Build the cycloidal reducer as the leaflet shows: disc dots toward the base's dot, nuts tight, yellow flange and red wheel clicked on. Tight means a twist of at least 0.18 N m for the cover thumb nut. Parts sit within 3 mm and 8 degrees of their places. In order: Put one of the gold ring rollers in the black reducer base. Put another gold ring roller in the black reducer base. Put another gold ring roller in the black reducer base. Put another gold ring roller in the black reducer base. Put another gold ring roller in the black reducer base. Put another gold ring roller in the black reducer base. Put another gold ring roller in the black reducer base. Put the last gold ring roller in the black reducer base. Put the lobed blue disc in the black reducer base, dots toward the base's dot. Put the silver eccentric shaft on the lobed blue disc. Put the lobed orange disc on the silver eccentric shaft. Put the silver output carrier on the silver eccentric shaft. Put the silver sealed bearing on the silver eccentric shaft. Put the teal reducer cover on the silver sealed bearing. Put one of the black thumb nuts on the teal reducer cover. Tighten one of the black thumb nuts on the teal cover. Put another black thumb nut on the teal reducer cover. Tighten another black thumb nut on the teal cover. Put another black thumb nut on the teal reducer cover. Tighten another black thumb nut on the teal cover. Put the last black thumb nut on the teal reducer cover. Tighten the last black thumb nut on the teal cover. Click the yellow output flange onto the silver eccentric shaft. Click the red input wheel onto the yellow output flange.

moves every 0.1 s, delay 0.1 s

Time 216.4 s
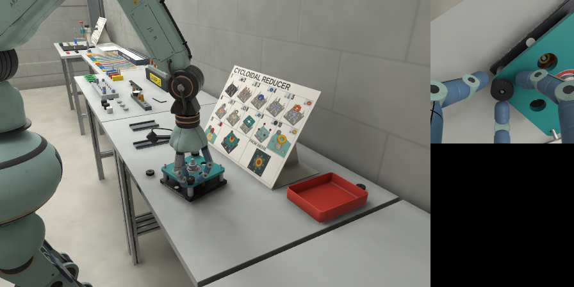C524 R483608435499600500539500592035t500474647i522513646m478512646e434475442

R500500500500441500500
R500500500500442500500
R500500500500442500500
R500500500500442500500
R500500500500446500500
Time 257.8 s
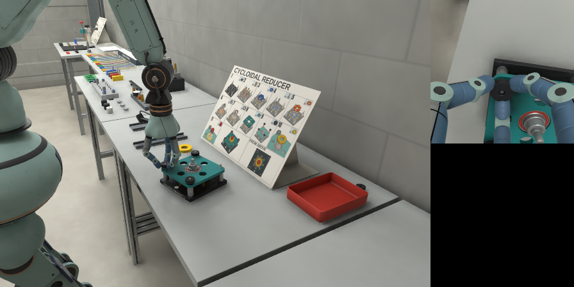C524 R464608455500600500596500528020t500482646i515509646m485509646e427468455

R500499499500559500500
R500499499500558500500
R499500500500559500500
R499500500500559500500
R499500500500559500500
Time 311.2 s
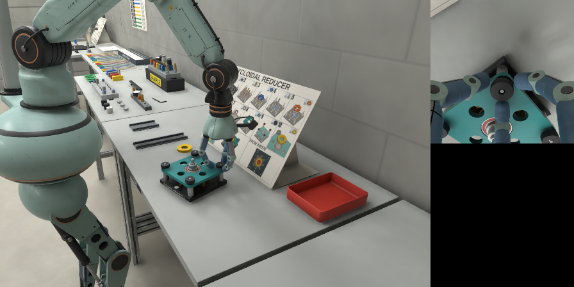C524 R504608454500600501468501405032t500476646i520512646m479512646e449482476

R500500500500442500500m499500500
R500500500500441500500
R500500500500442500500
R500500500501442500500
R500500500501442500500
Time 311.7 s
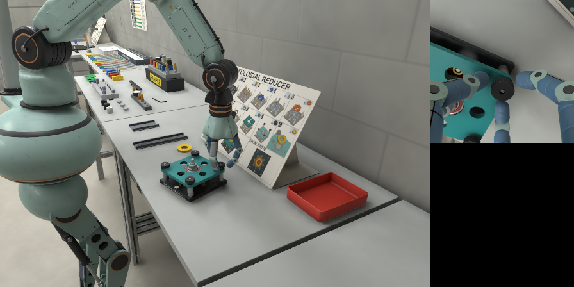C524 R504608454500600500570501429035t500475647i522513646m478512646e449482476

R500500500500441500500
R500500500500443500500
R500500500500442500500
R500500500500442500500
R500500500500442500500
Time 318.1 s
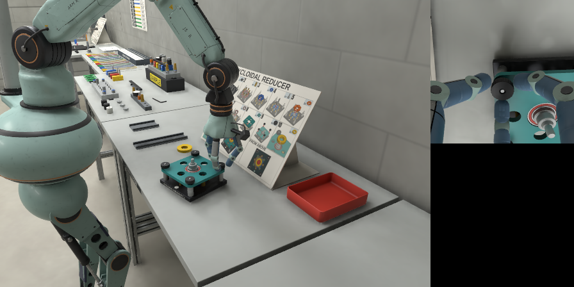C524 R504608454500600501405500470029t500477646i520512646m480511645e449482476

R500500500500441500500t500498501
R500500500500441500500m499501501
R500501500501442500500
R500500500501442500500i501500500
R500500500500442500500
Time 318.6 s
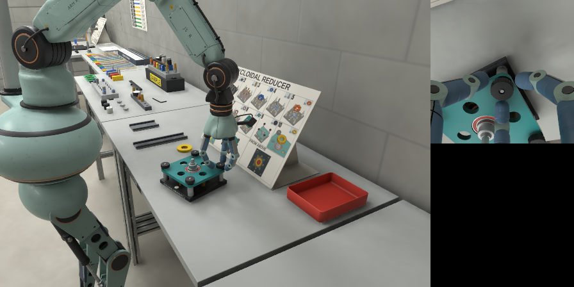C524 R504608454500600501485500401034t500475647i521513647m478512646e449482476

R500500500500441500500
R500500500500442500500
R500500500500441500500
R500500500500442500500
R500500500500441500500
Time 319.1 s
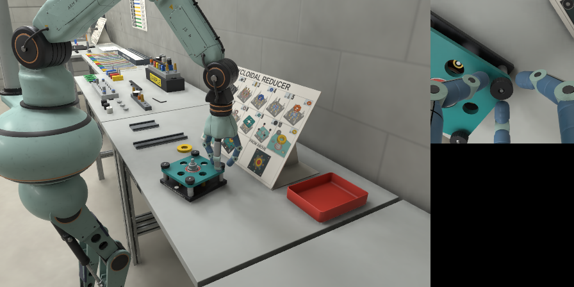C524 R504608454500600500581500442034t500475647i522513647m478512647e449482476

R500500500500442500500
R500500500500441501500
R500500500500441501500
R500500500500441500500
R500500500500442500500
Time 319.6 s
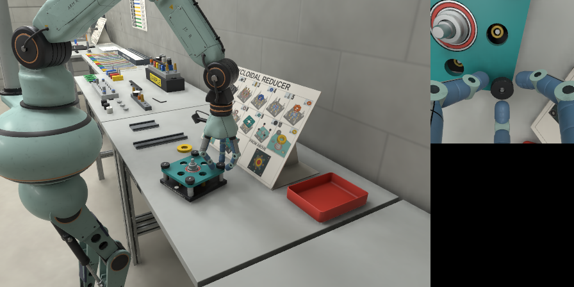C524 R504608454499600500588500548034t500475647i522513647m478512647e449482476

R500500500500441500500
R500500500500442500500
R500500500500441500500
R500500500500441500500
R500500500500441500500
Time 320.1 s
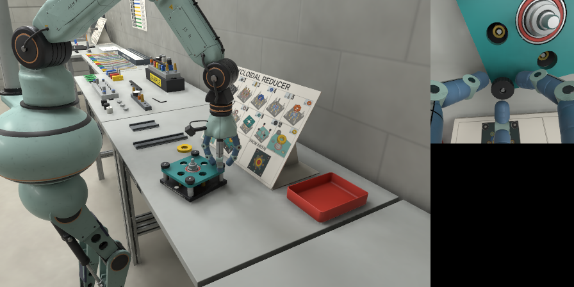C524 R504608454500600500496500600034t500475647i522513647m478512647e449482476

R500500500500442500500
R500500500500447500500
R500500500500466500500
hold
R500500500500498500500
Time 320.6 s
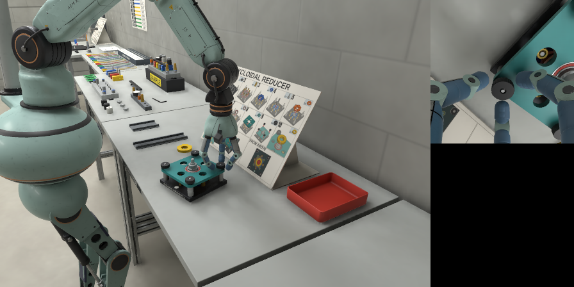C524 R504608454500600501416500555034t500475647i522513647m478512647e449482476

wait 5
R500501500
hold
hold
hold
R499500500500502500500t500505500i496498500m504498500
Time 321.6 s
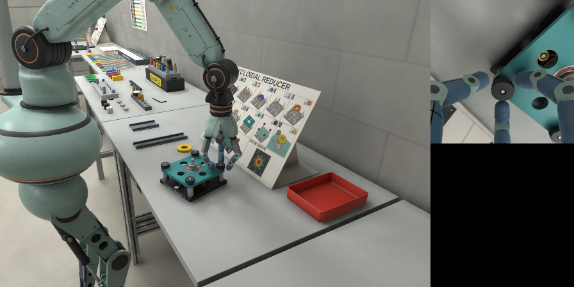C524 R504608454500600501415500553034t500475647i522513647m478512647e449482476

R499500500500505500500
R500500500500512500500t500505500i496498500m504498500
R500500500500521500500t500504500i495497500m504498500
R500501500500537500500t500505498i494497498m505497498
R500500500500551500500t500510496i488493494m512493494
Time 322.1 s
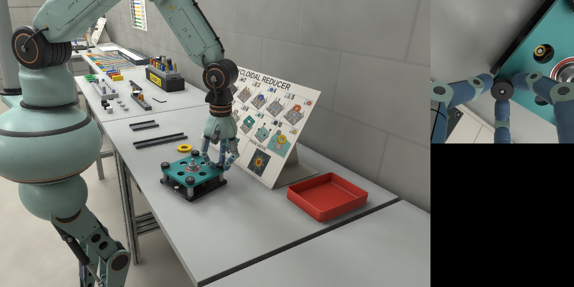C524 R504608454500600501427500568025t500480647i518510647m482510647e449482476

R500500500500557500500t500515492i482490489m518489489
R500500500500558500500t500514493i483491490m517489490
R500500500500558500500
R500499500500558500500t500514493i482491490m517489490
R500499500500559500500m517488489
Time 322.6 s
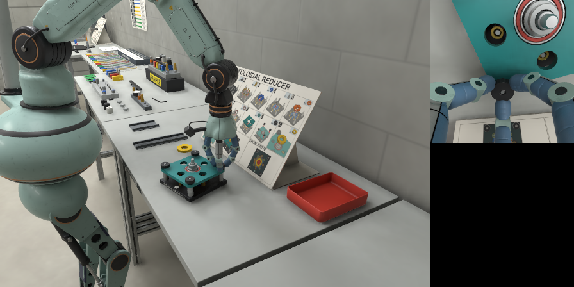C524 R504608454500600500521500598020t500483646i516509646m485510646e449482476

R500499500500558500500i481491489
R500499500500559500500
R500499500500558500500
R500499500500559500500
R500499500500559500500
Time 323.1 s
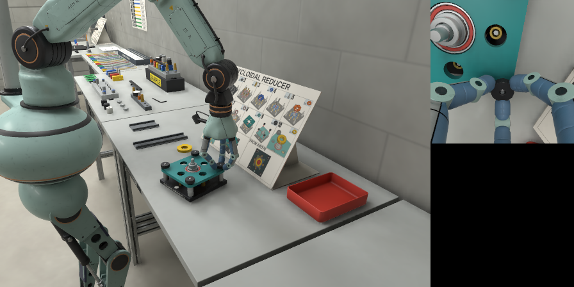C524 R504608454500600500597500525020t500483646i516509646m485509646e449482476

R500499500500559500500
R500499500500558500500
R500499500500558500500
R500499500500558500500
R500499500500558500500
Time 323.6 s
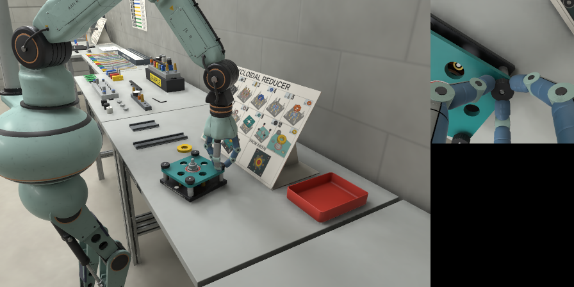C524 R504608454499600501565501424020t500483646i516509646m485509646e449483476

R500499500499559500500
R500499500499559500500
R500499500500559499500
R500499500500559499500
R500499500500559500500
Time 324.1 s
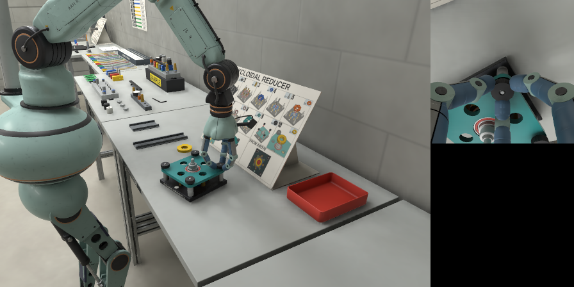C524 R504608454500600501461501408020t500483646i515509646m485509646e449483476

R500499500500559501500
R499499500499558500500
R499499500499557500500
R500499500500554500500
R500499500500535500500
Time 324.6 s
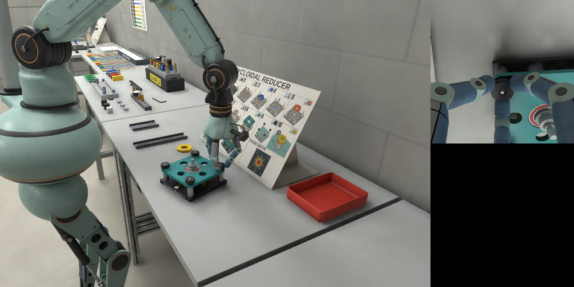C524 R504608454500600500400500493020t500482646i515509646m485509646e449482476

R500499500500512500500
hold
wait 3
R499498500
hold
R500498500
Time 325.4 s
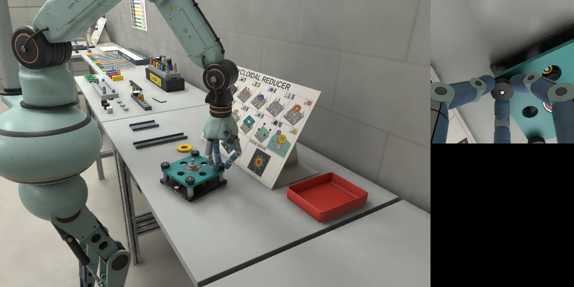C524 R504608454500600501403500524020t500482646i515509646m485509646e449482476

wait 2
R500498500500498500500t500507497i491495496m509494496
R500497500500495500500t500501500i499500500m501500500
R499497500500489500500t500498500i502501500m498501500
R499498500500479500500t500496500i503502500m497502500
R500499500500463500500t500496499i504502499m497502499
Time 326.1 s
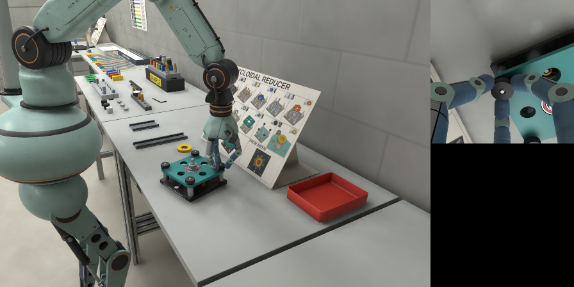C524 R504608454500600501401500516023t500481647i516510646m483510647e449482476

R500500500500449500500
R500500500500443501500t500498500
R500500500500441500500t500498501i502501501m498501501
R500500501500442500500
R500500500500442500500
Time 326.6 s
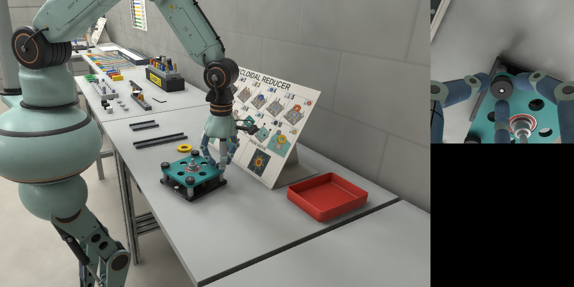C524 R504607454499600500428500431031t500476646i520512646m480511646e449482476

R500500500501441500500t500499500i501500500m499501500
R499500500501443501500
R500500500500441500500
R500500500500442500500
R500500500500442500500
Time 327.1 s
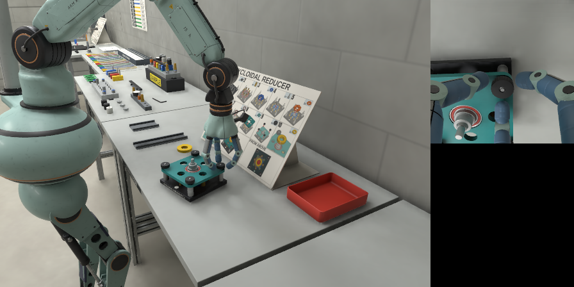C524 R504607454500600500530500405035t500475647i522513646m478513646e449482476

R500500500501441500500
R500500500501441501500
R500500500500442501500
R500500500500442500500
R500500500500442500500
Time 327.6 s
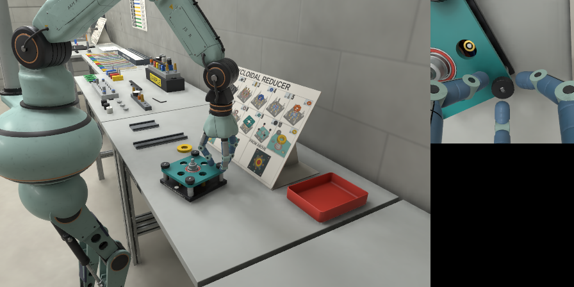C524 R504607454499600500599501484035t500475647i522513646m478513646e449482476

R500500500500441500500
R500500500501441500500
R500500500501442500500
R500500500500441500500
R500500500500442500500
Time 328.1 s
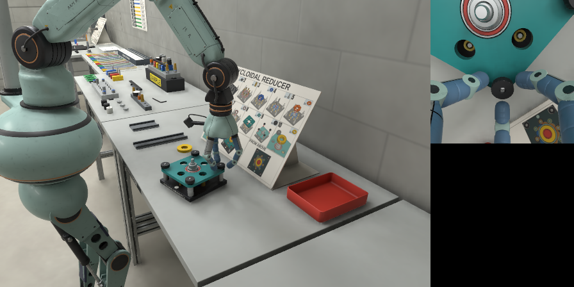C524 R504607454500600501558500581035t500475647i522513646m478513646e449482476

R500500500500442500500
R500500500500442500500
R500500500500441500500
R500500500500442500500
R500500500500445500500
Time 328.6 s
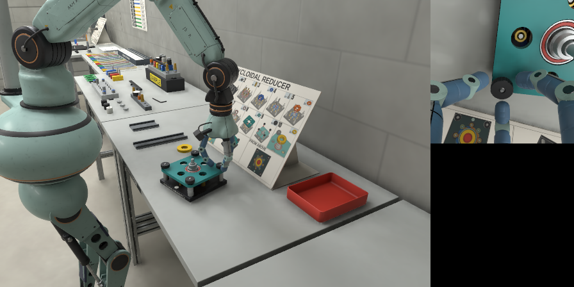C524 R504607454499600501453499588035t500475647i522513646m478513646e449482476

R500500500500466500500
R500500500500489500500
hold
hold
hold
